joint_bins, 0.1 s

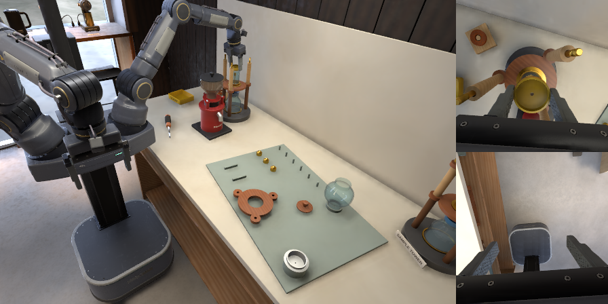R joints -33 38 -14 75 -10 76 25, 511 -57 318, 0 0 -100, 0 -100 0, 110. L joints 106 23 14 61 -5 67 6, -3 770 283, -3 17 -99, 99 17 0, 55. Torso joints 578. Base. Camera 1094 -131 781, -62 50 -60, 60 80 4

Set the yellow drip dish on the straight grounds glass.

128 128 128 128 128 128 128 255 128 128 128 128 128 128 128 105 128 128 128 128
